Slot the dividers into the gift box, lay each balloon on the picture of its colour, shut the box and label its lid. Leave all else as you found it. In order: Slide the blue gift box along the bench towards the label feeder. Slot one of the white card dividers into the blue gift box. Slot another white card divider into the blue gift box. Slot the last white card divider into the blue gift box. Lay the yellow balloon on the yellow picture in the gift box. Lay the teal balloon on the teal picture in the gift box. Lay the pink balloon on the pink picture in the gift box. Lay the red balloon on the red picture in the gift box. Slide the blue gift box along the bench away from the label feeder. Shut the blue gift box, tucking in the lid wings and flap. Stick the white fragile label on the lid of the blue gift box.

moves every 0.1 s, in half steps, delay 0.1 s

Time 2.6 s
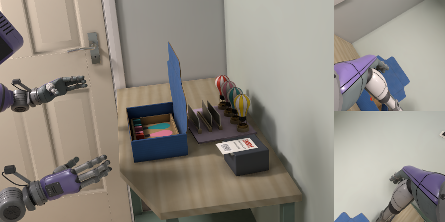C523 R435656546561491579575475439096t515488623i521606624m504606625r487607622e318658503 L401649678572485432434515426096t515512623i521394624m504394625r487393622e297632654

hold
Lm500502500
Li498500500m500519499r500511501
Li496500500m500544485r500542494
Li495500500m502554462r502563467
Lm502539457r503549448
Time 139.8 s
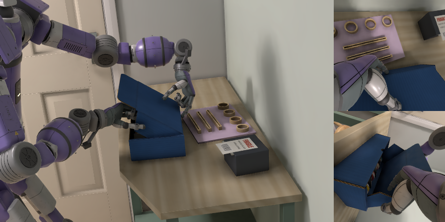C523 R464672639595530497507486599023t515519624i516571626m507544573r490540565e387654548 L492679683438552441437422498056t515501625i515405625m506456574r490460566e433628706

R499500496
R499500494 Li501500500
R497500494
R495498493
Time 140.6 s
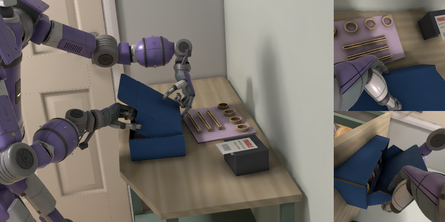C523 R461671637595530497507486599020t515522624i516571626m507544574r490540566e385654546 L492679683438552441437422498056t515501625i515405625m506456574r490460566e433628706

R440478517518500497500
R439472535530498495500e435524524
R443464555544496494500e426532543
R449458568554494495500e423534560
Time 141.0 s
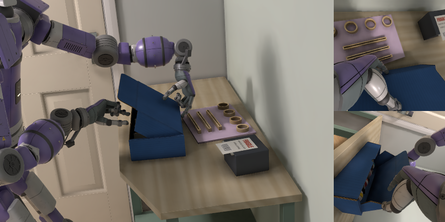C523 R449667640596529501506475597020t515522624i516571626m507544574r490540566e374657547 L492679683438552441437422498056t515501625i515405625m506456574r490460566e433628706

R454456573558494496500e437530568
R462454572560494495500e474522561
R474452570560496497500e516516554 L500500500
R485450566560496497500e542514553
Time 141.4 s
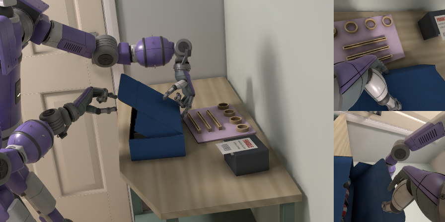C523 R440658655596522515502439579020t515522624i516571626m507544574r490540566e363663560 L492678683438552441437422498056t515501625i515405625m506456574r490460566e433628706

R493446562562496497500e550512562 Li500501500
R498448559562498497500
R508448555561500499500
R515450552561500499500
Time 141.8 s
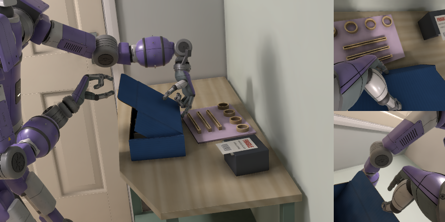C523 R438647669596511524499411546020t515522624i516571626m507544574r490540566e371665572 L492679683438552441437422498056t515501625i515405625m506456574r490460566e432628706

R525460540553498501500
R530468533545498502500
R528482521529498505500
R521492513517498503500e523494524
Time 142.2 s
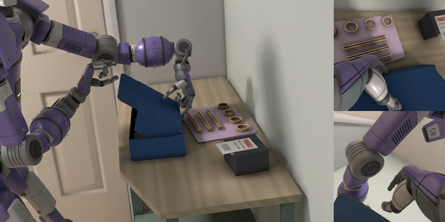C523 R442638678596501528499400508020t515522624i516571626m507544574r490540566e379665589 L492679683438552441437422498056t515501625i515405625m506456574r490460566e432628706

R511500504508500501500e518496509
R504500501
hold
hold
